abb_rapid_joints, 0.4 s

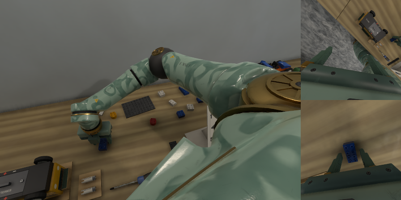R joints 77 23 -104 92 -133 83 90, 431 -86 27, -1 1 -100, -64 -77 0, 54. L joints 3 139 6 110 164 -91 45, 371 374 427, 0 0 -100, 0 -100 0, 110. Torso joints 368. Base. Head -45 50. Camera 110 -54 600, 45 -45 -77, -71 -71 0
T_ROB_R: MoveAbsJ [76.6,22.9,-104.1,91.8,-132.5,82.7,90.4], vmax, fine, tool0;
T_ROB_R: g_MoveTo 53.6;
T_ROB_L: MoveAbsJ [3.2,138.9,5.9,110.4,164.4,-90.8,45.0], vmax, fine, tool0;
T_ROB_L: g_MoveTo 110.0;
Set_torso [367.5];
Set_base [0.0,0.0,0.0];
Set_head [-45.0,50.0];

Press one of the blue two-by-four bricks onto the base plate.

T_ROB_R: MoveAbsJ [75.8,22.6,-104.2,90.8,-132.8,81.9,90.3], vmax, fine, tool0;
Set_base [0.1,0.1,0.0];
